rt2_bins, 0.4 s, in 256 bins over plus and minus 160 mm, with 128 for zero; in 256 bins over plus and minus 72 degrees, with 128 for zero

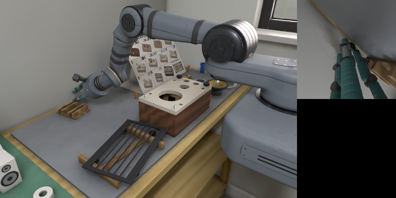R 868 25 33, 84 3 -54, -54 0 -84, 30. Base. Camera 20 584 524, 55 -70 -47, -79 -62 0

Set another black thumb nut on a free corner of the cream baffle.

0 106 121 132 128 128 125 204 128 128 128
